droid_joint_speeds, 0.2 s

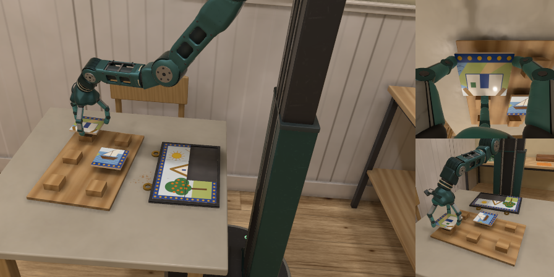R joints 13 28 57 -17 -48 -152, 575 -141 827, 0 0 -100, -84 55 0, 107, tips 0 -64 153, 55 32 153, -51 29 153. Torso joints 768. Base. Camera 113 1017 1599, 2 -83 -56, -100 -7 7

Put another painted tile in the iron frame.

[0.02, -0.13, 0.28, 0.05, -0.11, -0.07, 0.38, 0.000, 0.000, 0.000, 0.000, -0.005, 0.000, 0.000, 0.000, 0.000, 0.000, -0.119, 0.000, 0.00]
